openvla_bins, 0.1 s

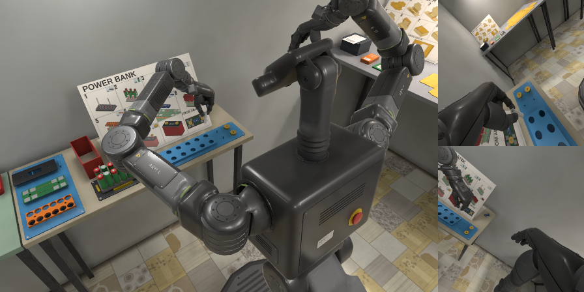R 271 -286 930, 2 74 67, -56 -55 62, 96, tips 15 -12 123, 21 106 124, 4 106 125, -13 107 122, -28 104 102. L -52 -123 1075, 2 74 68, -83 39 -40, 0, tips 15 -37 125, 16 -58 126, 6 -44 64, -10 -41 57, -21 -41 52. Base. Camera 761, -2 -74 -67

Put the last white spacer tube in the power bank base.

128 128 128 128 128 128 255 128 128 128 128 128 128 128 128 128 128 128 128 128 128 128 111 134 117 128 128 128 1 128 128 128 128 128 128 128 128 128 128 128 128 128 128 128 128 128 128
